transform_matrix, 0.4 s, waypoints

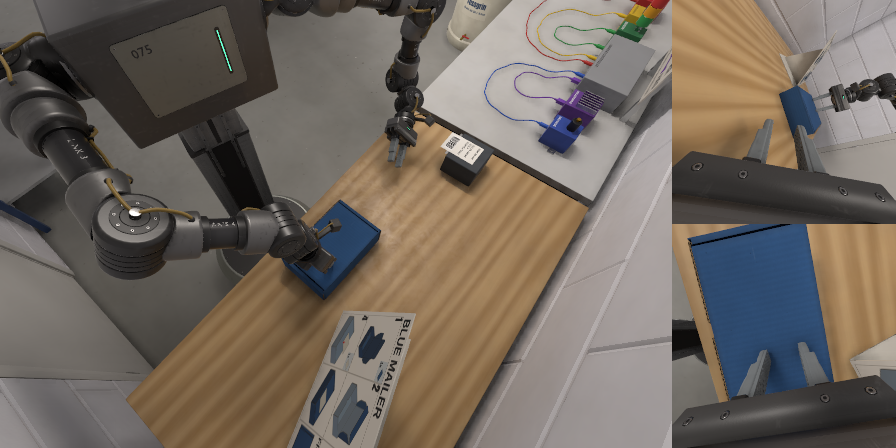R 487 75 88, -3 28 -96, 95 30 5, 39. L 329 433 79, 66 -71 -24, -34 -58 74, 30. Base. Camera 776 -47 927, -38 22 -90, 53 85 -2
right matrix: -0.303 0.953 -0.033 0.487 0.913 0.299 0.279 0.075 0.275 0.055 -0.960 0.088; gripper: 0.039
left matrix: 0.665 -0.341 0.665 0.329 0.411 -0.576 -0.707 0.433 0.624 0.743 -0.242 0.079; gripper: 0.030
base: 0.000 0.000 0.000

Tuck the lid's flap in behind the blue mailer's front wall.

right matrix: -0.303 0.953 -0.032 0.486 0.913 0.299 0.277 0.074 0.273 0.055 -0.960 0.083; gripper: 0.040
left matrix: 0.520 0.006 0.854 0.319 0.798 -0.360 -0.484 0.548 0.304 0.933 -0.192 0.079
